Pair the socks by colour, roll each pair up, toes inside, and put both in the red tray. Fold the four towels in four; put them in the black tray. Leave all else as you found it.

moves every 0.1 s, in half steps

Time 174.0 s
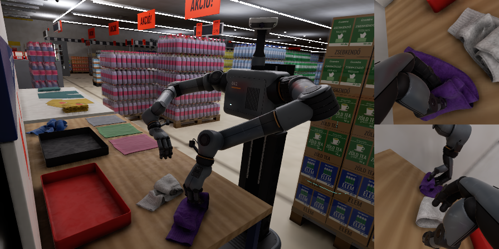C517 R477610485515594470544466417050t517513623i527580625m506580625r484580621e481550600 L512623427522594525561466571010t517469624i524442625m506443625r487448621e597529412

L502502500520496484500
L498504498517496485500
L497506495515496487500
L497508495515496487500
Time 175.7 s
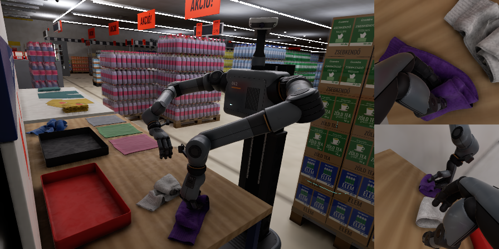C517 R477610485515594470544466417050t517513623i527580625m506580625r484580621e481550600 L510625426536581546551442564014t517470624i525439625m506439625r486442621e589532415

L497498495t500504499i501491499m500492499r499491500
L497498495498500502500t500500499i500498499m500499499r500497500
L496498497498500502500t500506499i501494500m500494500r499493500
L496496497498500502500t500502500i500499500m500498500r500497500
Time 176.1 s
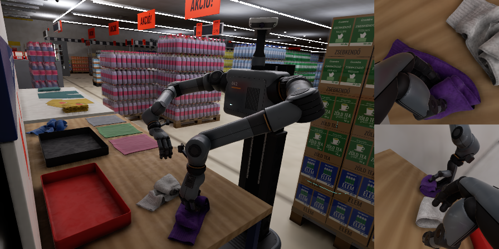C517 R477610485515594470544466417050t517513623i527580625m506580625r484580621e481550600 L510625425535583544551444565023t516473623i525434625m506434624r486434621e589532415

L495496495497500504500t500507500i501493500m500493500r499492500
L495496493495500503500t500502500i500498500m500497500r500497500
L495498493495500503500t500507500i501493500m500493500r499492500
L495498495495500505500t500502500i500498500m500498500r500498500
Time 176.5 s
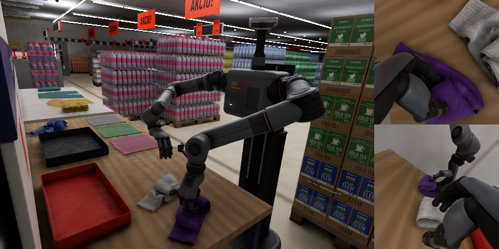C517 R477610485515594470544466417050t517513623i527580625m506580625r484580621e481550600 L508624423533585541553447567033t516478623i526428625m506428624r485428621e589532415

L495496495495500505500t500507500i501493500m500493500r499493500
L497496495493500505500t500502500i500498500m500498500r500498500
L499496496493500507500t500507500i501494500m500494500r499494500e507488497
L500496498493500507500t500502500i500498500m500498500r500498500
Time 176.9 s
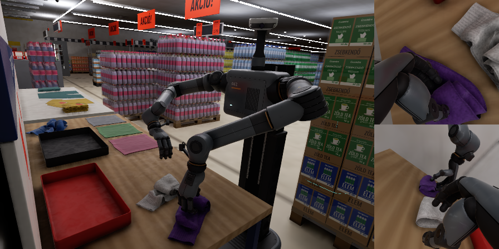C517 R477610485515594470544466417050t517513623i527580625m506580625r484580621e481550600 L508624422529588537555453569044t516483623i526423625m506423624r485423621e590530414

L500494500490500508500t500505500i500496500m500496500r500496500
L502490500486500509500t500502500i500498500m500498500r500498500
L504490503483500513500t501503500i500497500m500497500r500497500
L503488507483500515500
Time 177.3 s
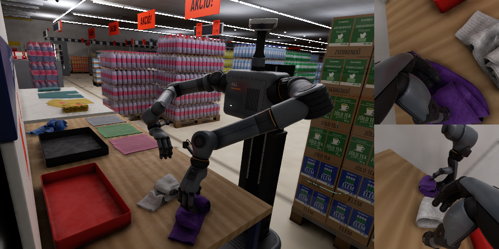C517 R477610485515594470544466417050t517513623i527580625m506580625r484580621e481550600 L508622422521594527558466574050t517486623i527420625m506420624r484420621e593529413

L507486507480500516500t500502500i500498500r500498500
L507484507476500519500t500502500m500499500
L508482510473500521500i500499500m500499500r500499500
L508484512476500519500
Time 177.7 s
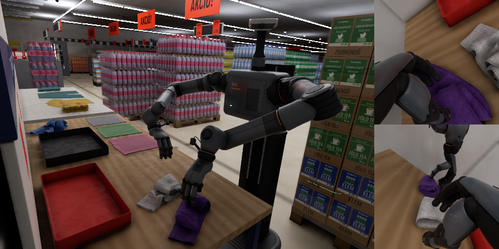C517 R477610485516594470544466417050t517513623i527580625m506580625r484580621e481550600 L509618424507599509561489578053t517488623i527419625m506418624r484418621e599529412

L505490507485500513500
hold
hold
hold
